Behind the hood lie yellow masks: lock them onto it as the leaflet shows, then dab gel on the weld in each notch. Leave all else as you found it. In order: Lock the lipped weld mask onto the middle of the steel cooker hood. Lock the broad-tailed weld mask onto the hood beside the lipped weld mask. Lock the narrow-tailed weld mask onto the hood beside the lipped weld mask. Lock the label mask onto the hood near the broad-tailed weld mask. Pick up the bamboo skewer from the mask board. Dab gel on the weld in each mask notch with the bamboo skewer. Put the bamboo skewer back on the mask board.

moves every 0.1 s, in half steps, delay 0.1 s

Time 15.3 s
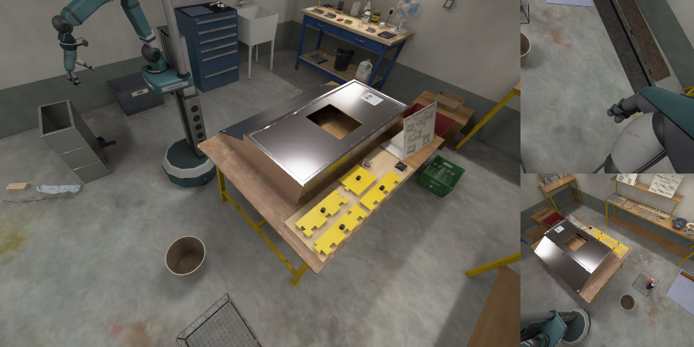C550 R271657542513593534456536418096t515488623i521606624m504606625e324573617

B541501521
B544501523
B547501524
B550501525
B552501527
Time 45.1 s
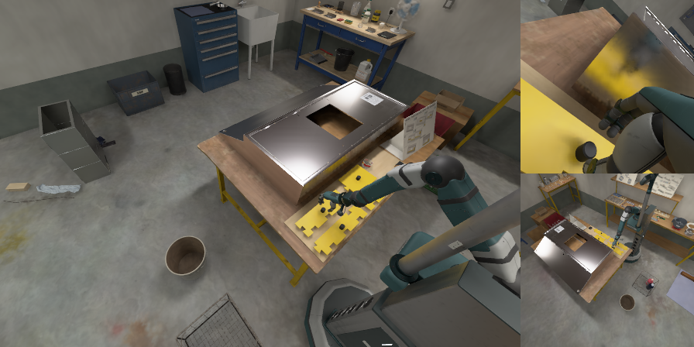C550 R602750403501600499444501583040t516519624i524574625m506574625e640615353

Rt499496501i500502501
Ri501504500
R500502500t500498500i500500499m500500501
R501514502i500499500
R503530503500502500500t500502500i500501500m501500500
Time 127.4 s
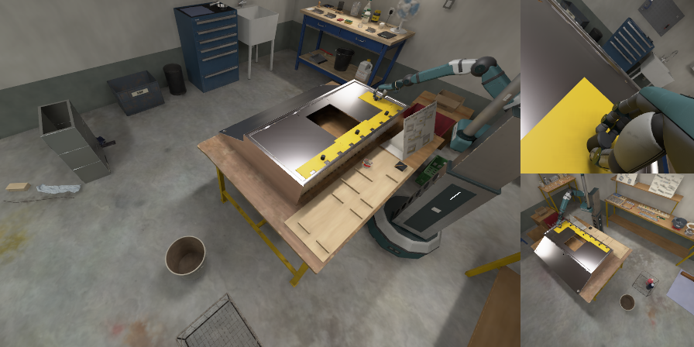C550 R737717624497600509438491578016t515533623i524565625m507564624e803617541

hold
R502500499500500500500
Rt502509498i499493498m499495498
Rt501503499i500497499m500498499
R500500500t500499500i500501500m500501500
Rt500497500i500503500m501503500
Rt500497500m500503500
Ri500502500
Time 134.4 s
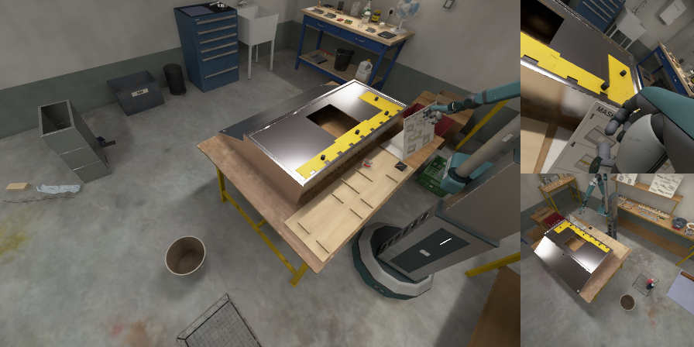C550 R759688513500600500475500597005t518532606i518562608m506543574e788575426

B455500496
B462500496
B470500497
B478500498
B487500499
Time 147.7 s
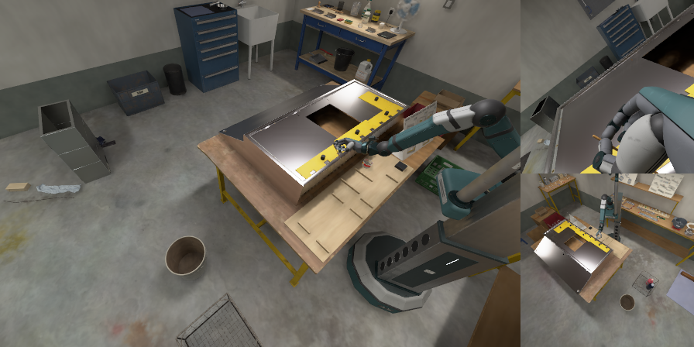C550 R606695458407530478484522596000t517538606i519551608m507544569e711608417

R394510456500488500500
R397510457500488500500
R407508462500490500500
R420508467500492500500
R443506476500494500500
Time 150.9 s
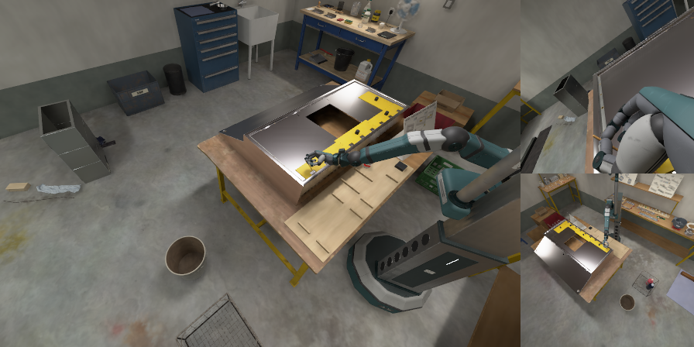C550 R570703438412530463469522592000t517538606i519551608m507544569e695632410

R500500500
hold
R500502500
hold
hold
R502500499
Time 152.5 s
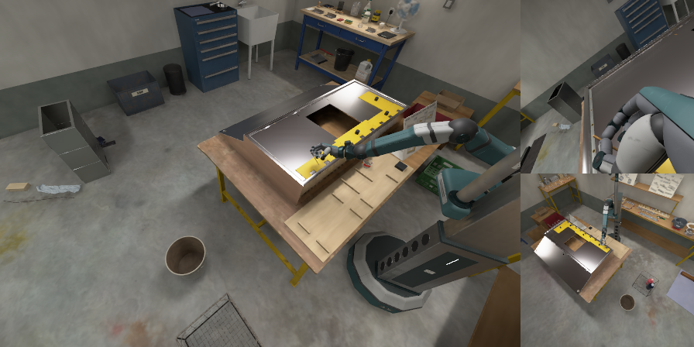C550 R580697450410530469475522594000t517538606i519551608m507544569e699624413

R570508560500512500500
R550506545500508500500
R530504527500506500500
R514502514
R506500504
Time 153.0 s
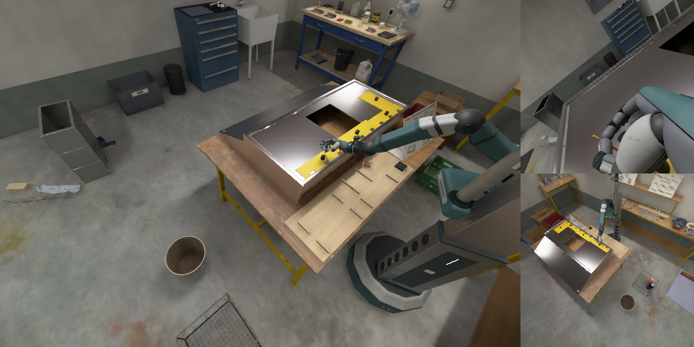C550 R593699462407529477483522596000t517538606i519551608m507544569e704618419

hold
R501500502
R501502502
R502510495
R502516488500498500500
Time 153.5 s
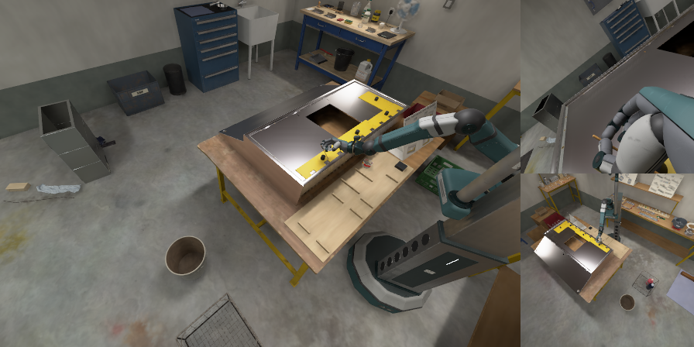C550 R594699462407529477483522596000t517538606i519551608m507544569e705618419

R501518487
R501516493
R501510497
R500504500
hold
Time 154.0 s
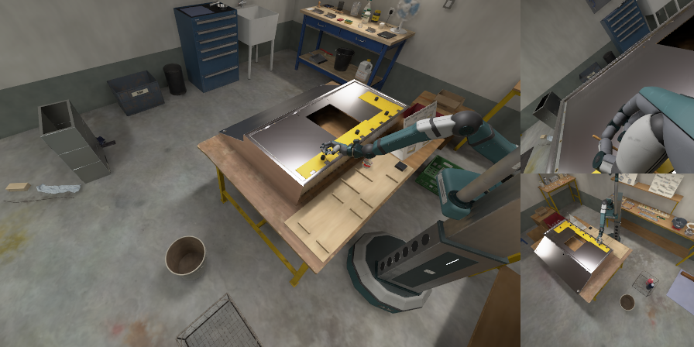C550 R594703460407529476483522596000t517538606i519551608m507544569e704620419

R500502500
hold
hold
R502500499
hold
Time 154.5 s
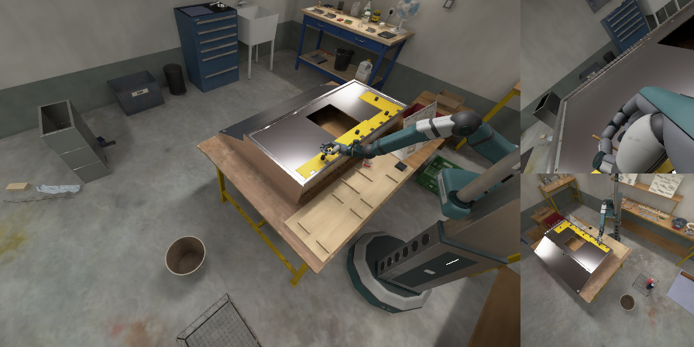C550 R594704460407529476483522596000t517538606i519551608m507544569e703620419

R500500500
hold
hold
hold
R499488503
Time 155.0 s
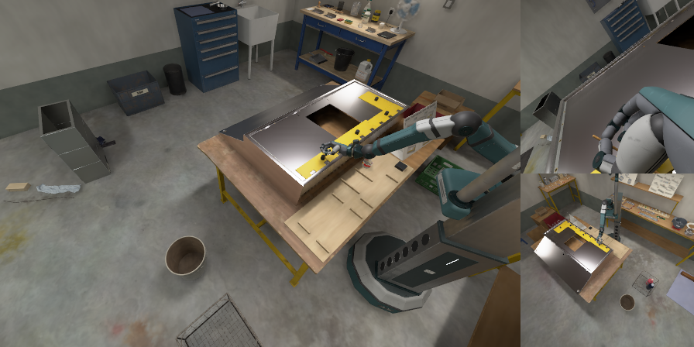C550 R594704460407529476483522596000t517538606i519551608m507544569e703621419

R501476508
R516468524500504500500
R536468542500508500500
R561482560500512500500
R578500570500514500500
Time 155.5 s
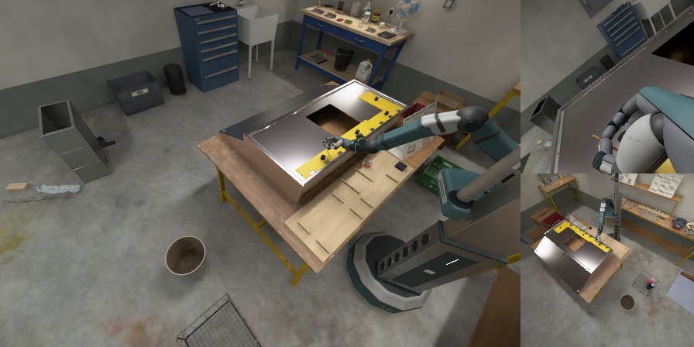C550 R599697467406529480487522597000t517538606i519551608m507544569e706616420

R579508568500514500500
R570508560500514500500
R550504545500510500500
R530504527500506500500
R516502513
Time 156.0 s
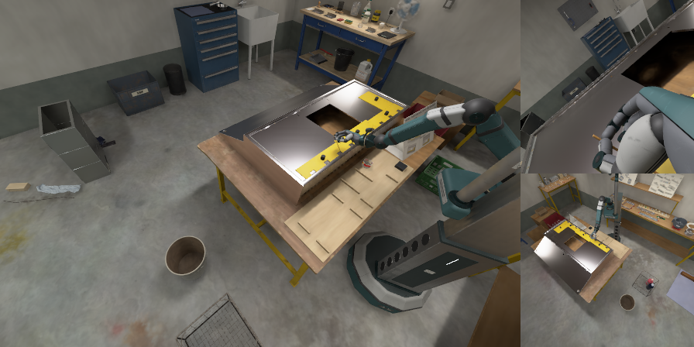C550 R616699482405530491498522597000t517539606i519551608m507544569e713612427

hold
hold
R501500502500500500500
hold
hold
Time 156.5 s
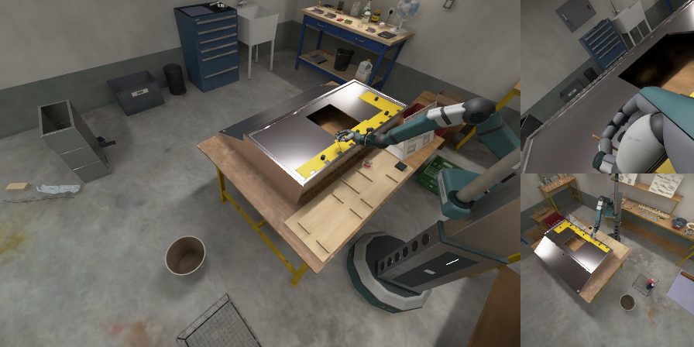C550 R617699483405530492499522598000t517539606i519551608m507544569e714611428

R492506490500498500500
R486512482
R490518485500498500500
R499518492
R503512497500500500500
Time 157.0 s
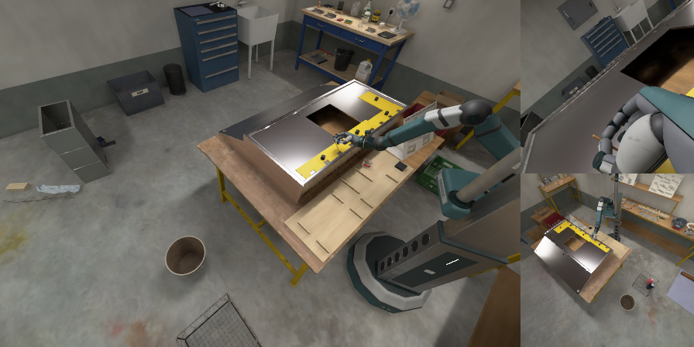C550 R615702481405530490497522597000t517539606i519551608m507544569e712613427

R502506499
hold
R500502500
hold
hold
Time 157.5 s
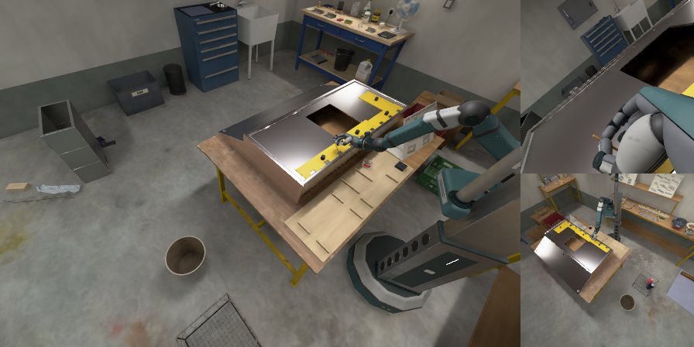C550 R615703481405530490497522597000t517538606i519551608m507544569e712614428

R500500500
hold
hold
hold
R499488503
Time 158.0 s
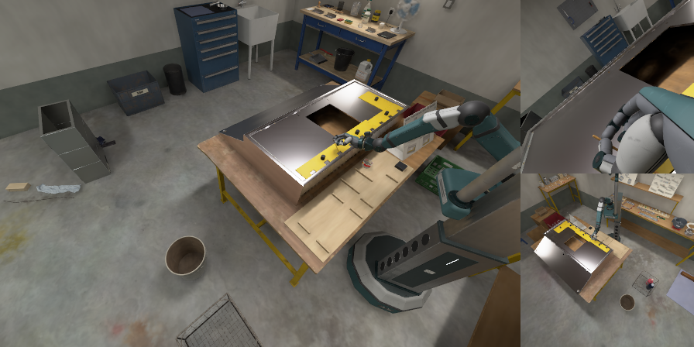C550 R615704481405530490497522597000t517538606i519551608m507544569e712615428

R501474508
R517468527500506500500
R540472546500510500500
R566486562500514500500
R582500570500516500500
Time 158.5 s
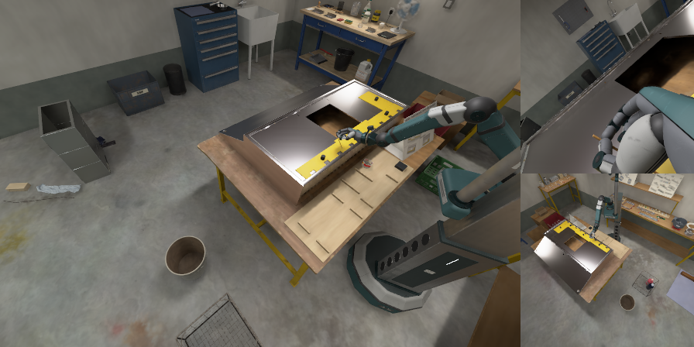C550 R621698488405530495502522597000t517539606i519551608m507544569e715611428

R584506570500518500500
R575506563500516500500
R553504546500512500500
R533504530500508500500
R517502515
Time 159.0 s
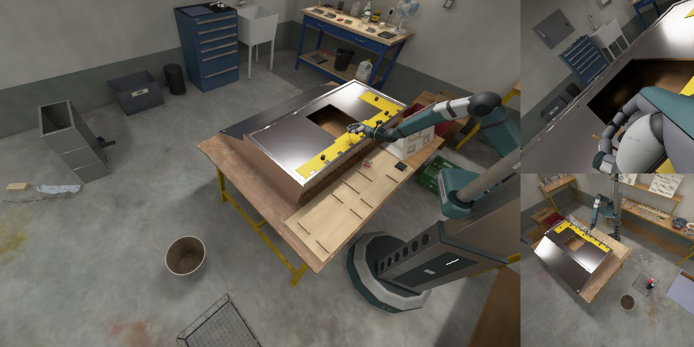C550 R639699504405529508515522596000t517539606i519551608m507544569e722608435

hold
hold
R503500501
hold
R500508494
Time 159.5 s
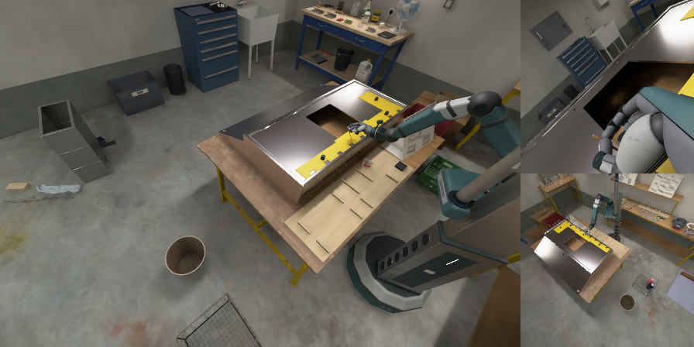C550 R640699505405530509516522596000t517539606i519551608m507544569e723609436

R497516486500498500500
R497518488
R500516494
R501510497
R502504499
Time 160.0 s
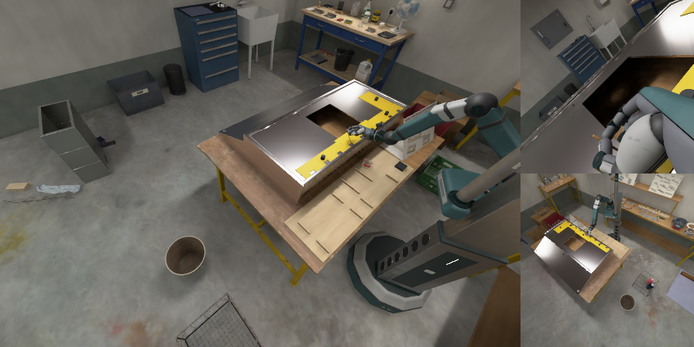C550 R640703503405530508515522596000t517539606i519551608m507544569e722610436

hold
R500500500
R500502500
hold
hold
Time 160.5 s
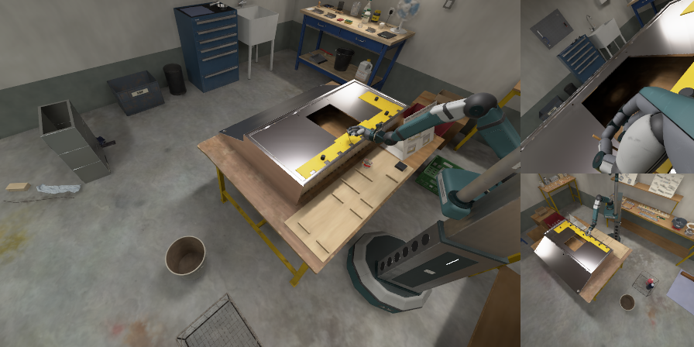C550 R640704503405530508515522596000t517539606i519551608m507544569e722611437

R500500500
hold
hold
R499488503
R501476504
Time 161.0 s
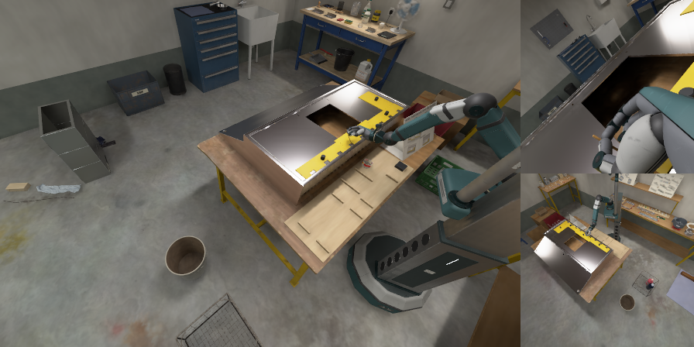C550 R640704503405530508515522596000t517539606i519551608m507544569e721611437

R518466501502502499500
R543462495500504500500
R575472487500508500500
R597486478500510500500
R609496476500512500500
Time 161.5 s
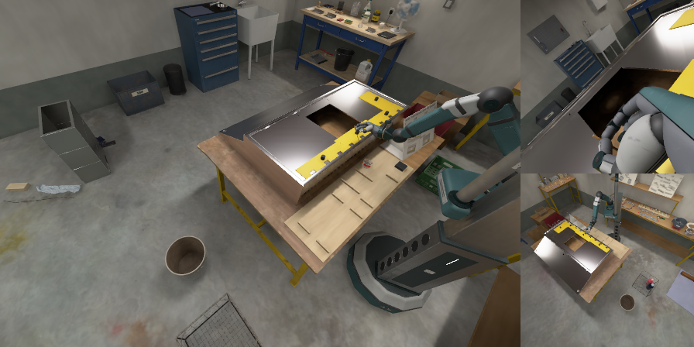C550 R651696502405530512519522596000t517539606i519551608m507544569e727603434

R609506476500512500500
R599532484497512499500
R583560492495512498500
R559586502494510496500
R537598511493506494500
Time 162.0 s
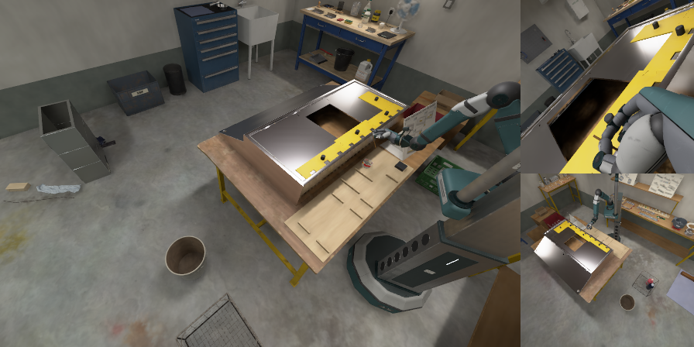C550 R677704498407531522530524593000t517539606i519551608m507544569e735599436

R525598514493506494500
R520584513494504496500
R517558510497504497500
R511536506497502497500
R508518503
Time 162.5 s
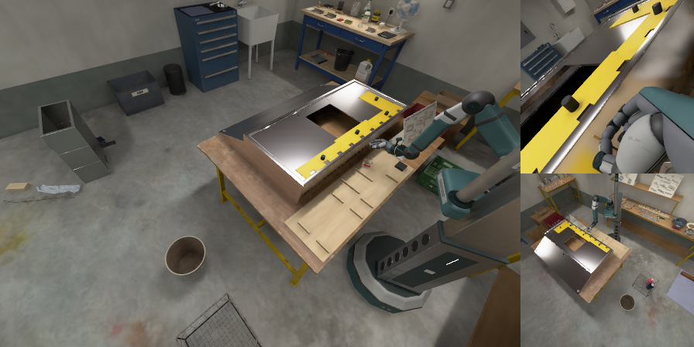C550 R683725501410536524534527590000t517539606i519551608m507544569e731614447

R503504501
hold
hold
R500512504503500501500
R497526510506500504500
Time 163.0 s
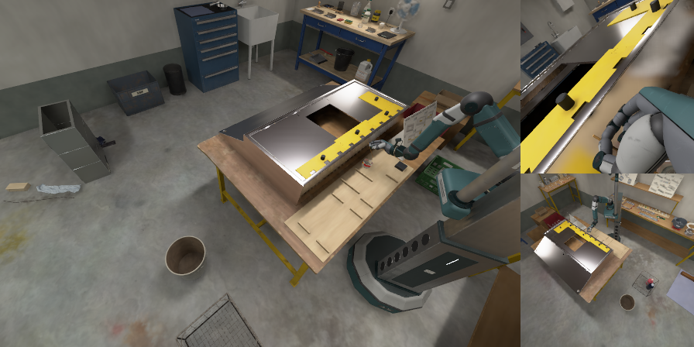C550 R683727501410537524535527590000t517539606i519551608m507544569e730616448

R497546514507502506500
R498562516509502507500
R500566511507502506500
R501562502
R504548499
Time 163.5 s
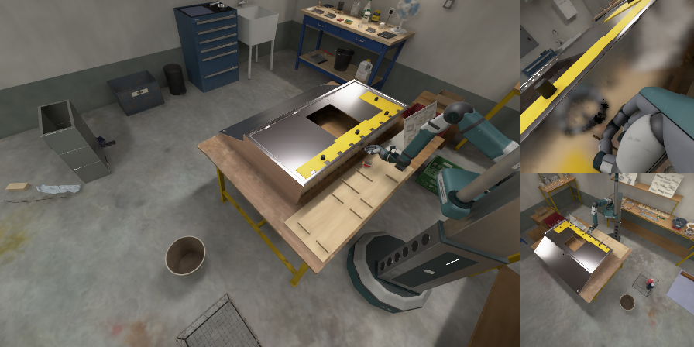C550 R682741504409531527534523591000t517539606i519551608m507544569e727632454

R504534499502500499500
R504518499
hold
hold
R500496500
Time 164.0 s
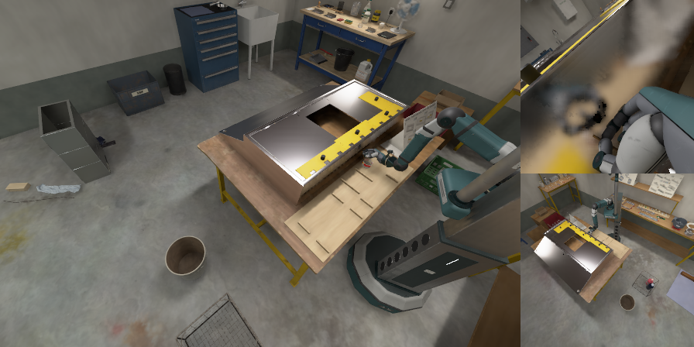C550 R682747504409531527534523591000t517539606i519551608m507544569e726640456

R500486500
R500472500
R501444504
R507420508500502500500
R525408520500506500500
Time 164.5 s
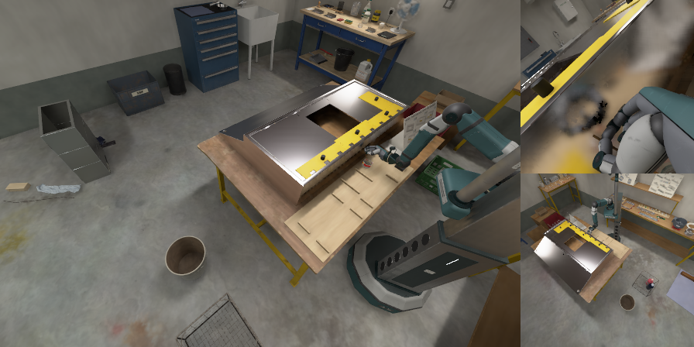C550 R683738505409531527535523591000t517539606i519551608m507544569e727633455

R543404532501510502500
R554404539501514502500
R557408540500514500500
R557408540500514500500
R558408543500514500500
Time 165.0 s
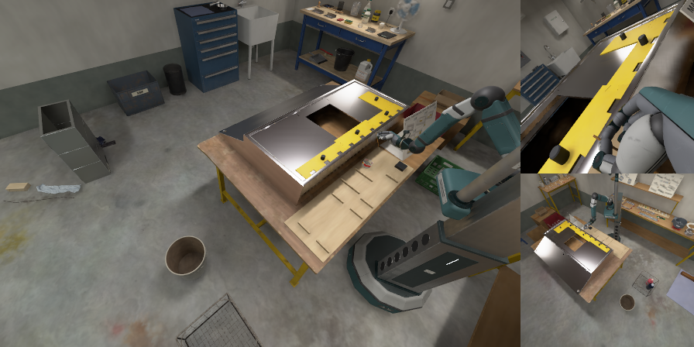C550 R695713514412530537544523587000t517539606i519551608m507544569e739610449

R561416551500516500500
R565426560502516499500
R568446572502518499500
R570464584500518500500
R571484590500518500500
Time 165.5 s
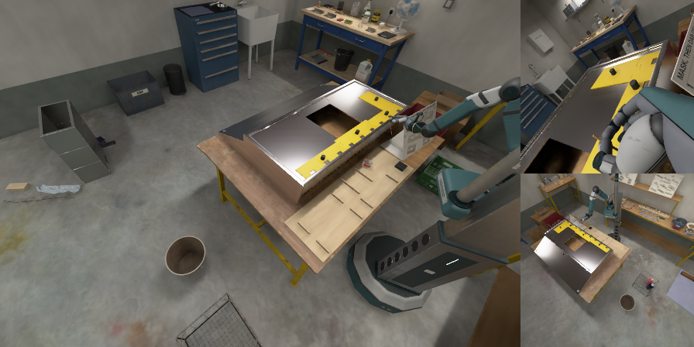C550 R712694530418530549556522580000t517539606i519551608m507544569e752596443

R570498595500518500500
R569508597500516500500
R569510597500516500500
R569510597502514499500
R571510596502514499500
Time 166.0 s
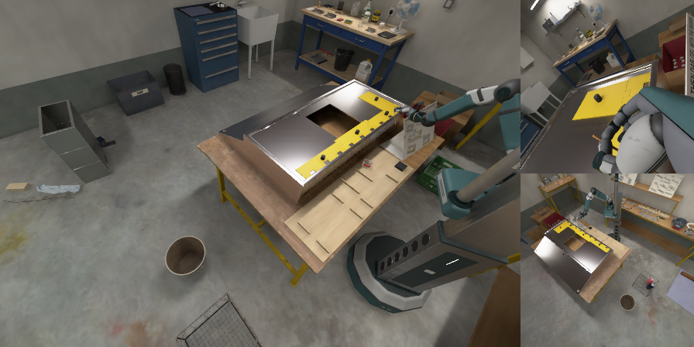C550 R729694556426530560567523571000t517539606i519551608m507544569e759603451

R572510598500514500500
R572510598500514500500
R571510596500512500500
R570510595500512500500
R571510596500512500500
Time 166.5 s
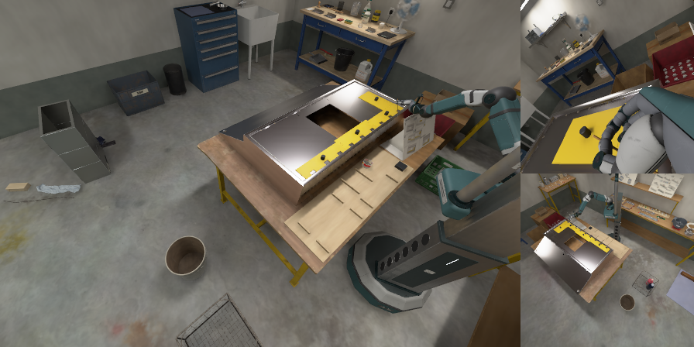C550 R747696583433530568574523563000t517539606i519551608m507544569e766616461

R571510596500510500500
R565510588502510499500
R558508574502508499500
R543506554
R529504534500504500500
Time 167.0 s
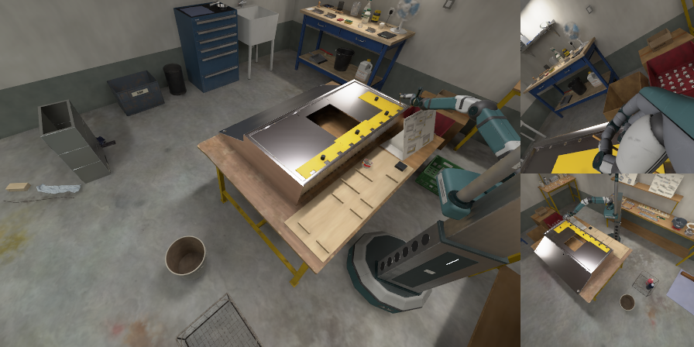C550 R762698606439530573579522557000t517539606i519551608m507544569e772638470

R515502516
hold
hold
hold
R493508494
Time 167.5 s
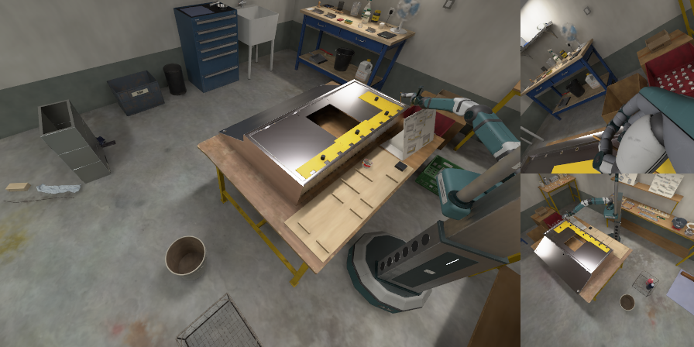C550 R765699609440530574580523556000t517539606i519551608m507544569e773645471

R487516488502498499500
R492520490
R498520494
R501514497
hold
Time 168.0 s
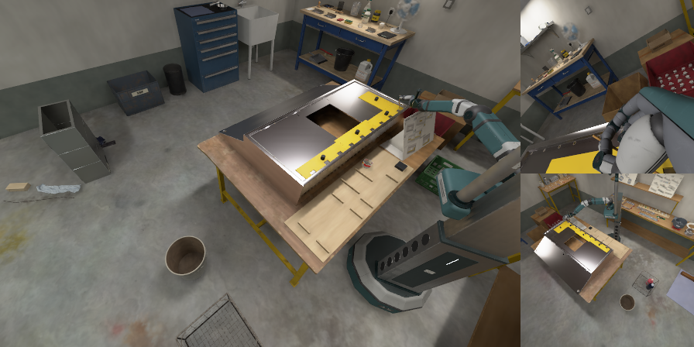C550 R763703607439529574580522557000t517539606i519551608m507544569e773645471

R500502500
hold
hold
R500500500
hold
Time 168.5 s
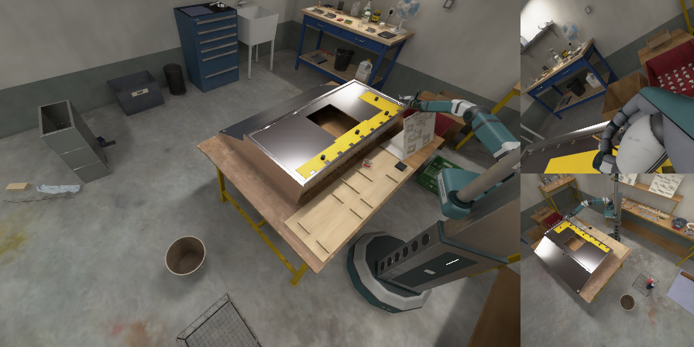C550 R763703607439529574580522557000t517539606i519551608m507544569e773646472

R500502500
hold
hold
hold
R498488501
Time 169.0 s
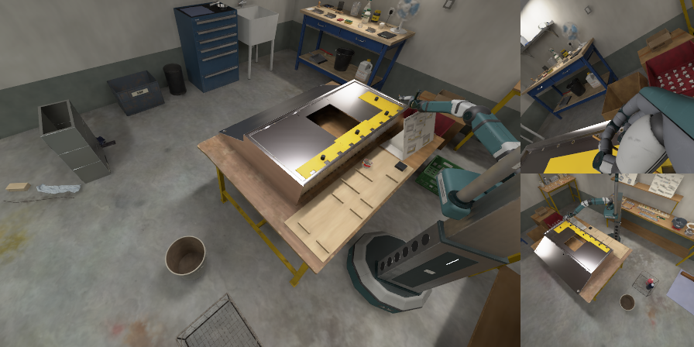C550 R763704607439529574580522557000t517539606i519551608m507544569e773646472

R494478502
R481468495501498502500
R462466481501496502500
R441478459500492500500
R428498443499490498500
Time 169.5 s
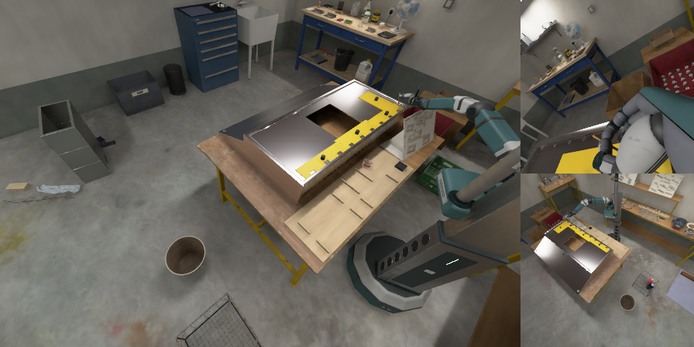C550 R758697604437528573578522558000t517539606i519551608m507544569e771640470

R427508441500490500500
R435508446498490501500
R455506462
R471502477500496500500
R483502490
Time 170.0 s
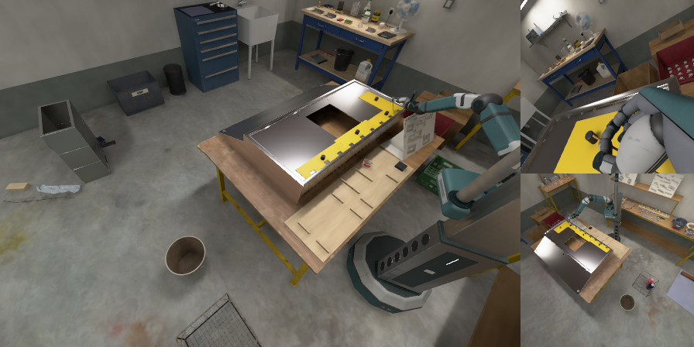C550 R743698591432529568573523564000t517539606i519551608m507544569e765627466

R490502497500498500500
R496500500
hold
R499500498
R493508492499498498500
